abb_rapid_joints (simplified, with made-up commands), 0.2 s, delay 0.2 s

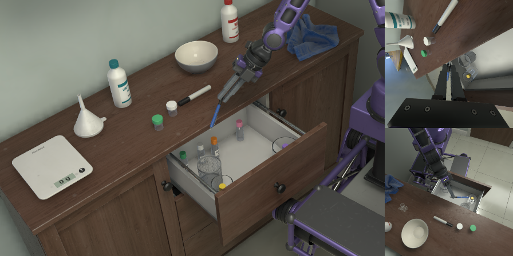R joints 110 28 44 133 -15 -9 -99, 257 -426 304, 49 -41 -76, -46 62 -63, 7. Torso joints 34. Camera 1213 489 1372, -50 -56 -66, -68 73 -11
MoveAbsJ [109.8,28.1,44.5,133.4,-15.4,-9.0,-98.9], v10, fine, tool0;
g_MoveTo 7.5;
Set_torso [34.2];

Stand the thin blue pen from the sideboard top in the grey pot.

MoveAbsJ [75.3,23.2,18.7,134.8,3.9,-19.0,-118.2], v800, fine, tool0;
g_MoveTo 4.7;
